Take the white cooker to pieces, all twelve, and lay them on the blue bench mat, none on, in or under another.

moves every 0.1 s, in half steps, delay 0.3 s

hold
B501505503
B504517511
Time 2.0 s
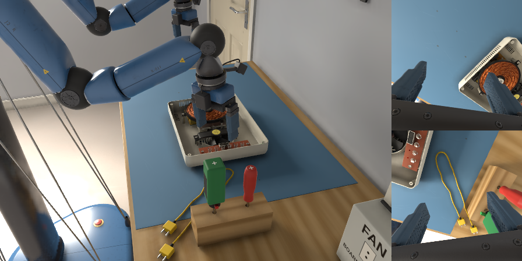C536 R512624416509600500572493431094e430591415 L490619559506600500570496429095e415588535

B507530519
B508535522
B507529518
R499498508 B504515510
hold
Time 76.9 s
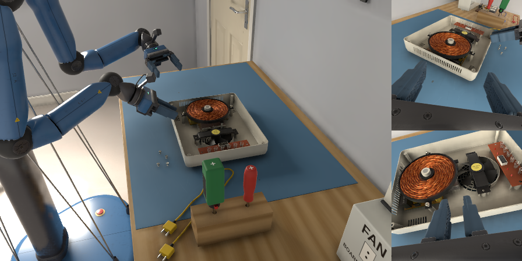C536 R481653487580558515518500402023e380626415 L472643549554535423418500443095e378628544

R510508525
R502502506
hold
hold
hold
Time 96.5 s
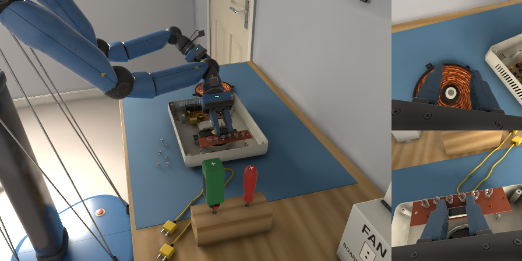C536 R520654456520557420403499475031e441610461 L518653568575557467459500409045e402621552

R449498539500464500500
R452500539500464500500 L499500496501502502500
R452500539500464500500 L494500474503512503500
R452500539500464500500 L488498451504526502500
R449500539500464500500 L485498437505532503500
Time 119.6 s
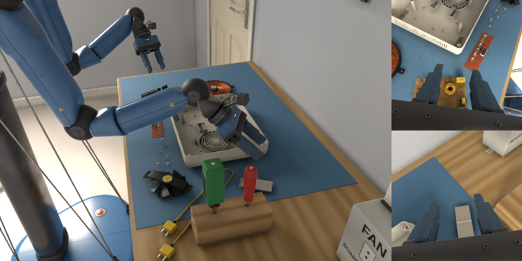C536 R542641420574564479472500404056e421625432 L459639545536572441414500448045e376628541

hold
hold
hold
hold
hold
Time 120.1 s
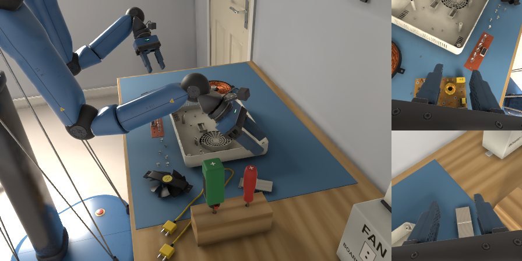C536 R542639420574564479472500404056e422625432 L459639545536572441414501448045e376628541

hold
hold
hold
hold
hold
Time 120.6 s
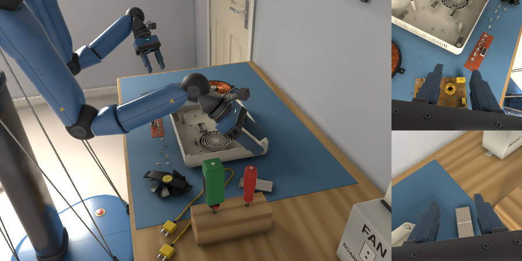C536 R542639420574564479472500404056e422625432 L459639545536572441414501448045e376628541

done
